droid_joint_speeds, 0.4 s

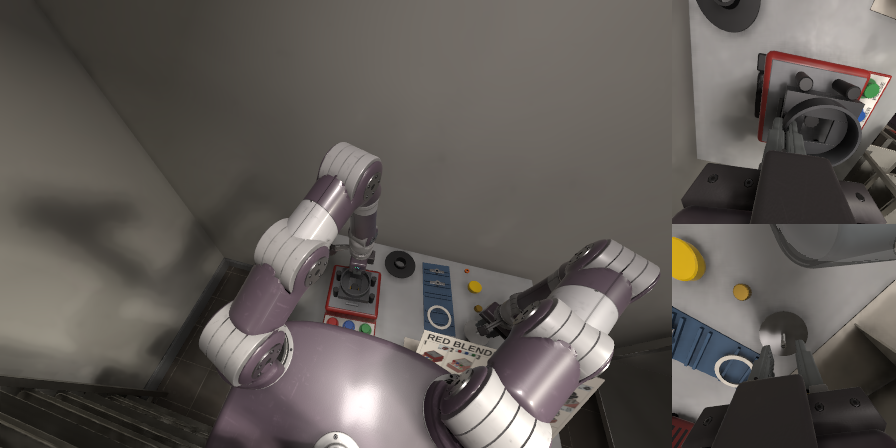R joints 35 79 -8 107 56 0 -52, 360 -398 81, 2 -1 -100, -63 -78 -1, 32. L joints -21 56 1 114 -1 9 -63, 401 55 188, 0 0 -100, -100 -9 0, 6. Torso joints 906. Base. Camera 14 18 972, 57 16 -81, 28 -96 0

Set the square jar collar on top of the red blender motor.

[0.00, 0.00, 0.00, 0.00, 0.00, 0.00, 0.00, 0.66, 0.00, 0.07, 0.02, -0.05, 0.00, -0.04, 0.00, 1.00, 0.000, 0.000, 0.000, 0.000]
